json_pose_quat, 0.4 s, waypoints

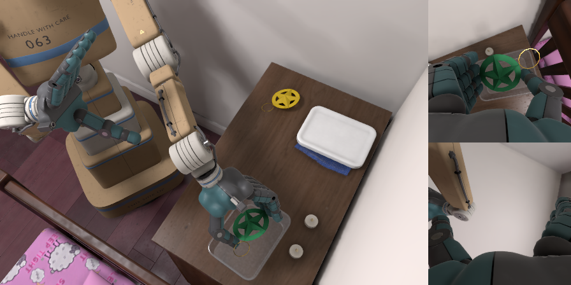R 563 70 462, 51 81 28, -37 -8 93, 156, tips 0 -124 161, 43 121 166, 14 121 166, -14 121 166, -43 121 166. L 860 232 162, 53 26 -81, 23 -96 -16, 92, tips 0 61 181, 43 -57 184, 14 -57 184, -14 -57 184, -43 -57 184. Camera 1100 59 1126, -44 19 -88, 48 88 -5
{"right": {"position": [0.563, 0.070, 0.462], "rotation": [0.325, 0.086, 0.596, 0.730], "gripper": 0.156, "thumb": [0.000, -0.124, 0.161], "index": [0.043, 0.121, 0.166], "middle": [0.014, 0.121, 0.166], "ring": [-0.014, 0.121, 0.166], "little": [-0.043, 0.121, 0.166]}, "left": {"position": [0.860, 0.232, 0.162], "rotation": [0.110, -0.947, -0.087, -0.289], "gripper": 0.092, "thumb": [0.000, 0.061, 0.181], "index": [0.043, -0.057, 0.184], "middle": [0.014, -0.057, 0.184], "ring": [-0.014, -0.057, 0.184], "little": [-0.043, -0.057, 0.184]}}

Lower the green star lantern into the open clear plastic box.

{"right": {"position": [0.563, 0.071, 0.462], "rotation": [0.324, 0.086, 0.596, 0.730], "index": [0.043, 0.121, 0.165], "middle": [0.014, 0.121, 0.165], "ring": [-0.014, 0.121, 0.165], "little": [-0.043, 0.121, 0.165]}, "left": {"position": [0.864, 0.230, 0.161], "rotation": [0.113, -0.946, -0.087, -0.293], "gripper": 0.091, "thumb": [0.000, 0.060, 0.181], "index": [0.043, -0.056, 0.183], "ring": [-0.014, -0.056, 0.183], "little": [-0.043, -0.056, 0.183]}}
